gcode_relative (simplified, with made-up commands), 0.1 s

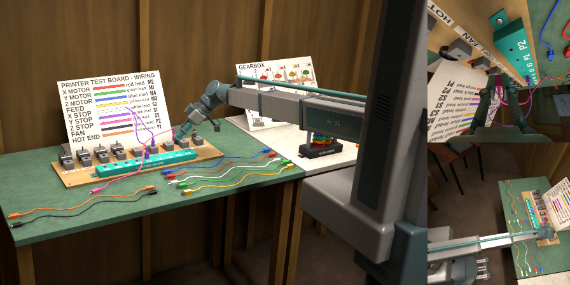R 903 196 893, 30 56 -78, -88 47 0, 13. Base. Camera -798 1046 1691, 79 -47 -40, -49 -87 4

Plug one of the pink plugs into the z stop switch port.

G91 G1 X10.5 Y0.3 Z-1.6 A0.0 B0.0 C0.0 S0.2
